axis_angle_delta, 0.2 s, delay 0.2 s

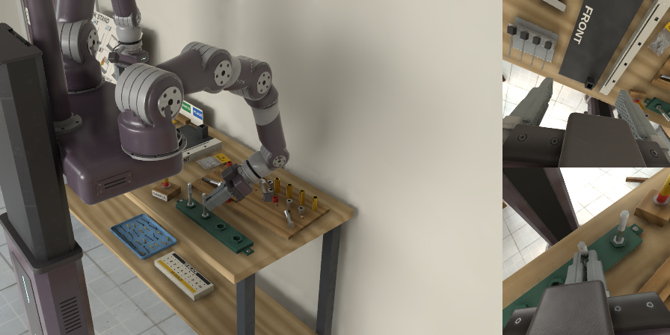R 302 -3 804, -72 34 -61, 43 90 -1, 9. L 318 422 982, 0 0 -100, 34 -94 0, 94. Base. Camera -435 -1180 1749, 51 69 -52, 80 -60 0

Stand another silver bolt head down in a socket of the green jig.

right position: 0.0 0.0 0.0; rotation: -0.51 -0.81 -0.29 0.1; gripper: 2.5
left position: 0.0 0.0 0.0
base: 0.0 0.0 0.0
